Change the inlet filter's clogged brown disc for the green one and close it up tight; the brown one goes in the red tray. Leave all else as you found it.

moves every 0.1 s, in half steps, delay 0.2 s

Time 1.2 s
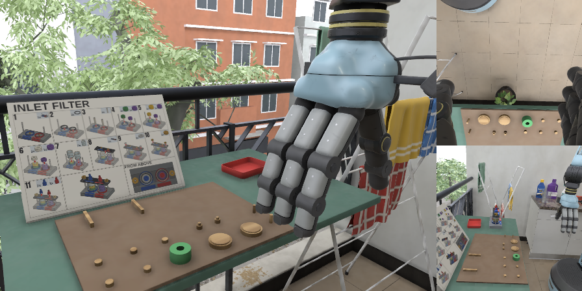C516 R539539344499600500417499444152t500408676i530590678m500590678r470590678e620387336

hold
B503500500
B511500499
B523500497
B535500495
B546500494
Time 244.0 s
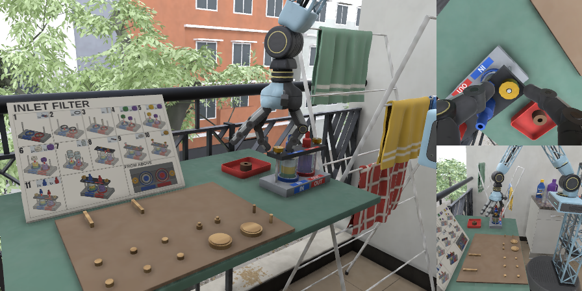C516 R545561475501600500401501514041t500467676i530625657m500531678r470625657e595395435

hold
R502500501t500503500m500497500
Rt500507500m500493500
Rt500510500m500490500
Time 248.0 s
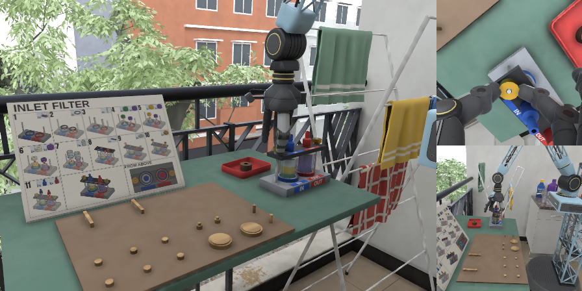C516 R545562475500600500504500600020t500477675i530596676m500520677r470594676e580395422

hold
hold
R500500500500500500500
hold
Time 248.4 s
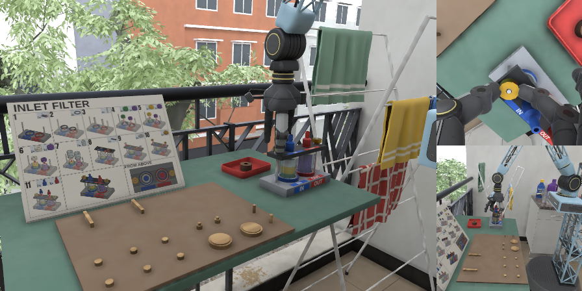C516 R545562475500600500510500599020t500477675i530596676m500520677r470594676e579395421

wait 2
Rt500529486i500499500m500457476
Rt500513495m500480492
Rt500499500i500501500m500499500
Ri500501500m500501500
Rt500499500
hold
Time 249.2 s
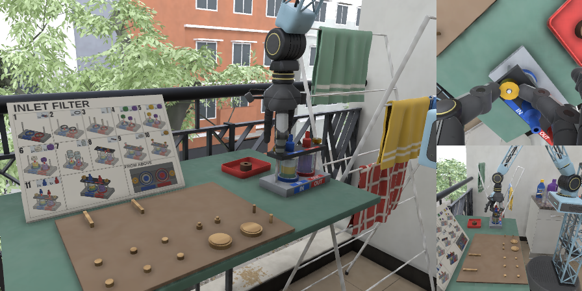C516 R545562475500600500509500600022t500476675i530595676m500521677r470594676e579395421

Rt500498500i500503498m500502500r500504498
Rt500496500m500505500
Rt500495500
Rt500497500i500505498r500505498
R500500500500498500500i500514492r500515492
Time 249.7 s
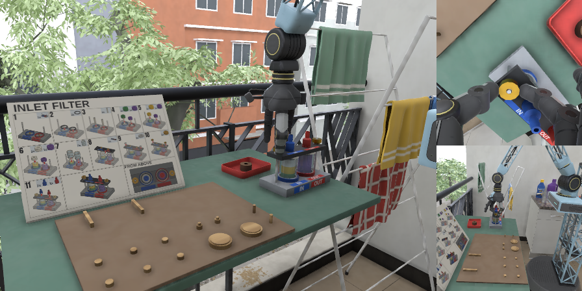C516 R545562475500600500510500599029t500473675i530598675m500525678r470596675e579395421

R500498500500468500500i500518489r500519489
R498498501500426500500t500499501i500518487r500516490
R499498502499398502500i500512490m500501501r500512491
R499498502498390501500i500508493r500509493
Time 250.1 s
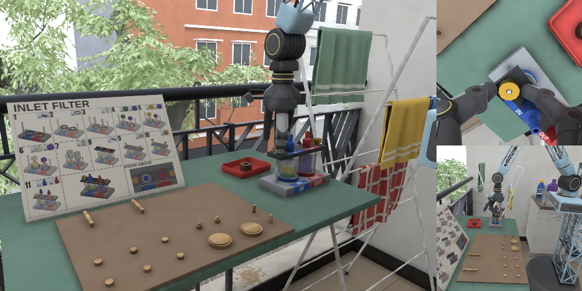C516 R545562475501600500503500600035t500470675i530610669m500528678r470609668e579395422

R502498501498392499500i500505496r500507494
R500500500498392499500
R500502500500392500500i500501499
R500500500500394500500r500501499
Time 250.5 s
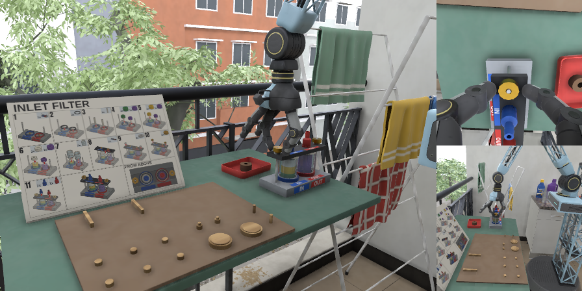C516 R545561475500600500435500576037t500469676i530623658m500529678r470622659e587395429

R500500500500426500500
R500500500498468499500i500501499
R500500500
hold
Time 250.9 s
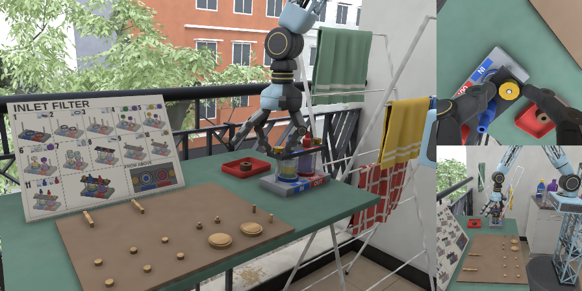C516 R545561475500600501401500517037t500469676i530624657m500529678r470624657e594395434

hold
Rt500503500m500496500
Rt500507500m500493500
hold
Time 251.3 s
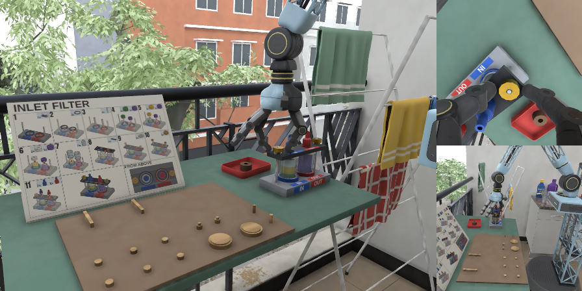C516 R545561475501600500401501514037t500469676i530624657m500529678r470624657e595396435

Rt500505500m500494500
Rt500505500m500499500
Rt500510497i500498502m500483494r500498502
Rt500524490i500494505m500463482r500495504
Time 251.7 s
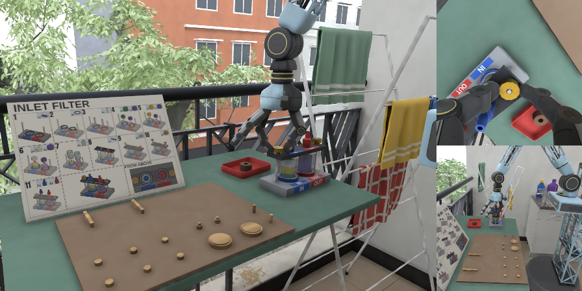C516 R545561475501600500401501515026t500475676i530624657m500524679r470624657e595396435

Rt500535481i500493506m500448467r500493506
R500500500500506500500i500492506r500492506
R500498500500520500500t500535482i500492506m500449468r500492506
R500498500500532500500t500535482i500492506m500448467r500492506
R500498500502540501500i500492505m500447467r500492505
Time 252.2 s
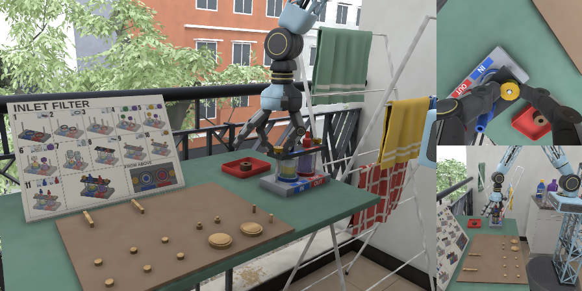C516 R545562475501600500401501516021t500477675i530618662m500521678r470618662e595396435

R500498500502538501500i500492505r500492505
R500498500500528500500i500492505r500492505
R500498500500518500500i500492505r500492505
R500498500500516500500i500492505r500492504
